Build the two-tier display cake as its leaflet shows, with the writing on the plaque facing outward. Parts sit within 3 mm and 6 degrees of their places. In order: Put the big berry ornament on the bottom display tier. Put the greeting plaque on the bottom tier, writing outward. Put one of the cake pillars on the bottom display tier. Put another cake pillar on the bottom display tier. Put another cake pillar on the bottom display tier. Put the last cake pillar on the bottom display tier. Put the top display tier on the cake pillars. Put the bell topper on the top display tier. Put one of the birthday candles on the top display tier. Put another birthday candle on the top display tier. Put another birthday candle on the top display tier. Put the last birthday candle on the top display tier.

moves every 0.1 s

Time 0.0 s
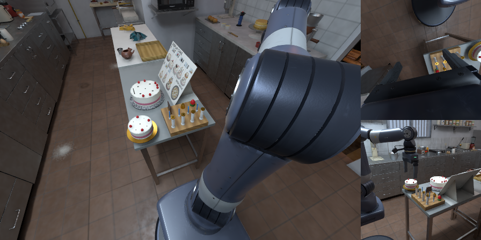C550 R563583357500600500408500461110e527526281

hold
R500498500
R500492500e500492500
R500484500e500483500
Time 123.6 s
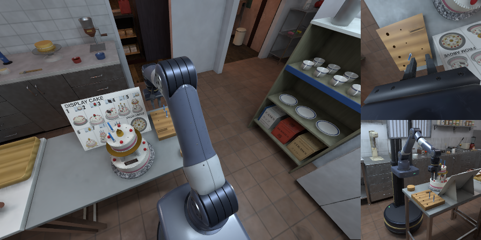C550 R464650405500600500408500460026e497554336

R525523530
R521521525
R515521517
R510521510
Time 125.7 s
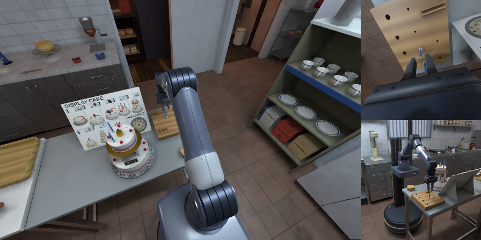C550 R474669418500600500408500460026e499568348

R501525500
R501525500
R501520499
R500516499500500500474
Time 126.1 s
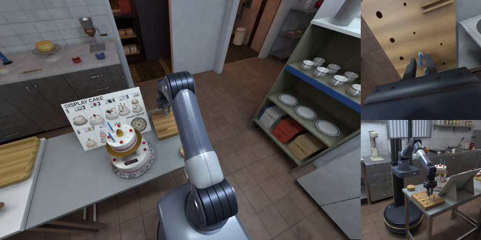C550 R474679418500600500408500460026e498573351

R500509499
hold
R501499499
hold
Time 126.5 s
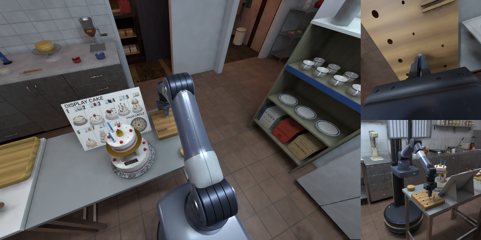C550 R474682418500600500408500460006e498575352

hold
R501485500
R500470499
R499458494
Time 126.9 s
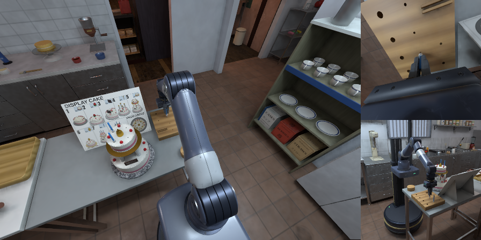C550 R474675418500600500408500460006e498571350

R498453487
R496454477
R494462466
R492468458
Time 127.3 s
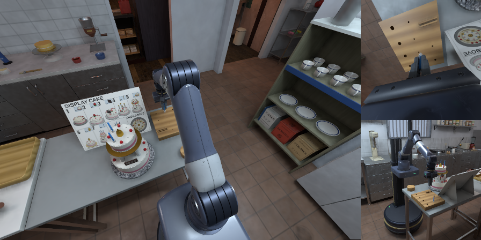C550 R472656408500600500408500460006e500556339

R492472456
R490472454
R489473454
R486473454
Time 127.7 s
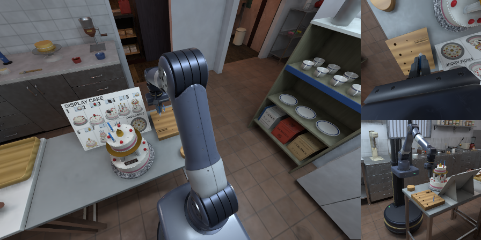C550 R468644389500600501408500460006e501543323

R485473456
R482473458
R480473459
R478473460
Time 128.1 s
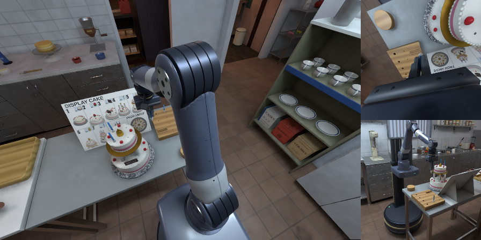C550 R460632370500600500408501460006e503535308

R476473462
R474474463
R474475465
R474475467
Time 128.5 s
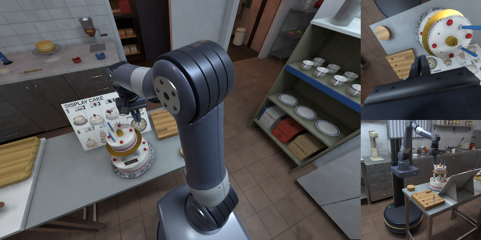C550 R449621354501600500408501460006e505531297

R476479469
R481489475
R485498480
R492506489
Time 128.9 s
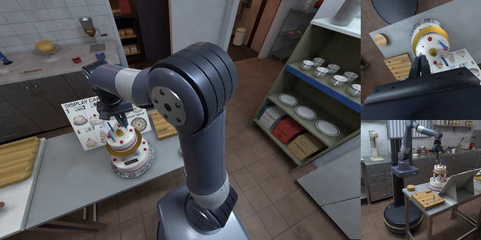C550 R440616342501600500408501460006e504530293

R498510496
R500508499
R501504500500500501500
R501502500
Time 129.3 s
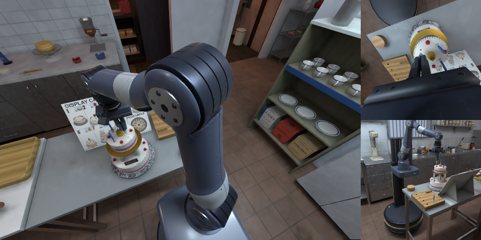C550 R440619341500600500408500460006e503531293

hold
hold
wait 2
R502500501
hold
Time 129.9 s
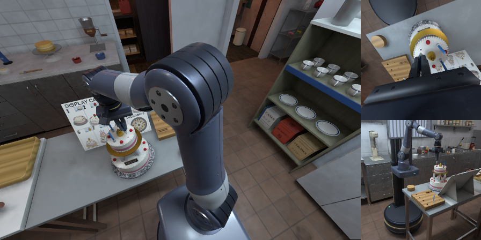C550 R440619341500600500408500460006e503531293

R501500500
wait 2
R501507499
R500514498
R500515498
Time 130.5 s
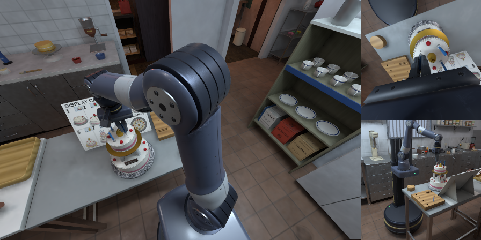C550 R439623341500600500408500460006e502531294

R501513499
R501513500
R501513500
R501509500
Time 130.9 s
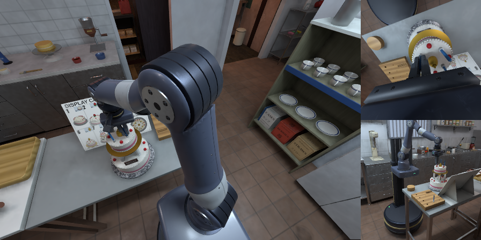C550 R439629341500600500408500460006e500532295

hold
hold
R501500500500500500517
hold
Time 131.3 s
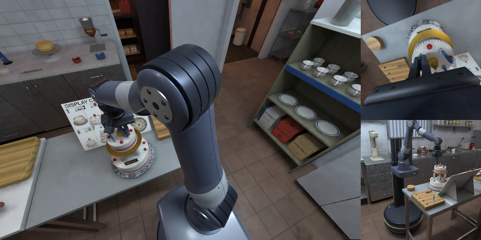C550 R439630341500600500408500460012e500532295

hold
hold
hold
hold
R501485500
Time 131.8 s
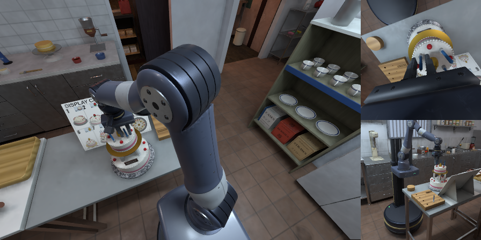C550 R439630341500600500408500460023e500532295

R501470500500500500503
R502460502
R504459508
R509479523
